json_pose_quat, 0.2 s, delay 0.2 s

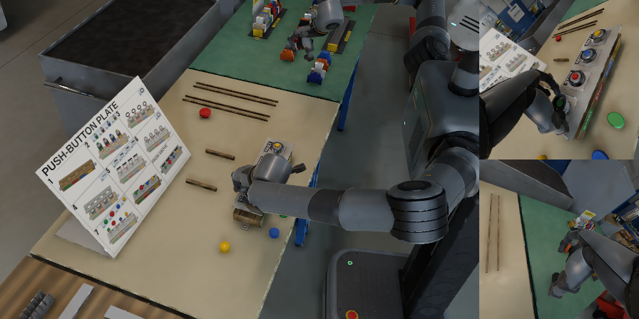R 440 -431 153, 1 -1 -100, 57 -82 1, 29, tips 17 15 108, 27 77 109, 6 44 75, -13 40 66. L 540 169 74, 0 -1 -100, -68 74 -1, 21, tips 17 -21 108, 26 -71 109, 6 -45 63, -14 -42 56. Base. Camera 455 949 991, 10 -70 -71, -99 -14 0
{"right": {"position": [0.440, -0.431, 0.153], "rotation": [0.004, 0.955, 0.298, 0.004], "gripper": 0.029, "thumb": [0.017, 0.015, 0.108], "index": [0.027, 0.077, 0.109], "middle": [0.006, 0.044, 0.075], "ring": [-0.013, 0.040, 0.066]}, "left": {"position": [0.540, 0.169, 0.074], "rotation": [0.001, -0.362, 0.932, -0.004], "gripper": 0.021, "thumb": [0.017, -0.021, 0.108], "index": [0.026, -0.071, 0.109], "middle": [0.006, -0.045, 0.063], "ring": [-0.014, -0.042, 0.056]}, "base": [0.000, 0.000, 0.000]}

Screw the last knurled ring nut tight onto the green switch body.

{"right": {"position": [0.440, -0.430, 0.153], "gripper": 0.028, "thumb": [0.016, 0.016, 0.107], "index": [0.026, 0.078, 0.109], "middle": [0.006, 0.043, 0.075]}, "left": {"position": [0.540, 0.169, 0.067], "gripper": 0.005, "thumb": [0.018, -0.027, 0.107], "index": [0.026, -0.064, 0.107], "ring": [-0.013, -0.042, 0.057]}}
